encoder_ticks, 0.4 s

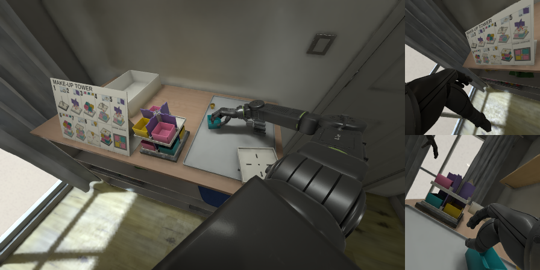R joints -15 76 -4 86 160 -47 -86, 461 -405 89, 29 52 -80, 70 46 55, 22, tips 7 22 104, 20 55 106, 9 58 106, -9 34 52, -18 33 48. L joints -24 128 29 118 89 -49 57, 504 263 288, 0 0 -100, -100 0 0, 81, tips 13 10 103, 18 -89 104, 3 -90 105, -11 -90 102, -24 -88 86. Torso joints 738. Base. Head -38 49. Camera 114 -49 565, 52 -40 -75, -61 -79 0
1879,2916,2004,3030,3873,1515,1068,22,7,22,104,20,55,106,9,58,106,-9,34,52,-18,33,48,1774,3499,2378,3391,3061,1486,2692,81,13,10,103,18,-89,104,3,-90,105,-11,-90,102,-24,-88,86,738,0,0,2048,1617,2605

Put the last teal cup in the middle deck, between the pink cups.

2274,2817,1774,2905,3593,1380,1228,22,10,21,104,20,56,106,8,57,105,-8,34,54,-18,33,49,1773,3500,2379,3389,3063,1485,2690,81,13,10,103,18,-89,104,3,-90,105,-11,-90,102,-24,-88,86,737,0,0,2048,1618,2604
